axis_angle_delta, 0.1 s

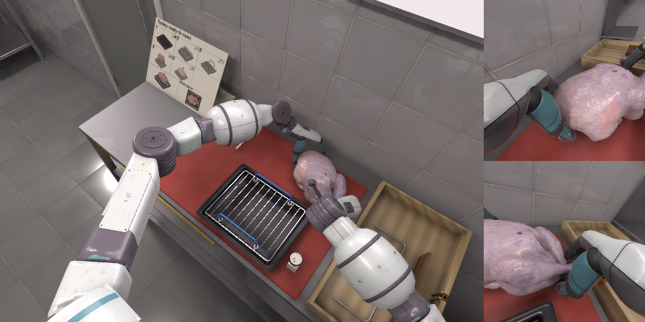R 776 -14 49, 17 19 -97, 79 -62 1, 52, tips 19 22 153, 30 99 155, 6 91 153. L 903 167 41, -27 -35 -90, -79 61 0, 76, tips 20 -5 155, 28 -115 157, 5 -88 154. Base. Camera 240 -23 986, 44 35 -83, 63 -78 1

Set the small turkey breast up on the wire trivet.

right position: 0.1 0.1 0.4; rotation: 0.70 0.71 0.10 0.6; gripper: 3.7; thumb: 0.6 3.1 -0.8; index: 0.0 -2.4 -0.4; middle: 0.0 -0.4 -0.1
left position: -0.3 -0.5 0.4; rotation: 0.55 -0.21 -0.81 0.4; gripper: 6.1; thumb: 0.4 -2.2 0.1; index: 0.1 1.4 0.2; middle: 0.1 1.1 -0.3
base: 0.0 0.0 0.0
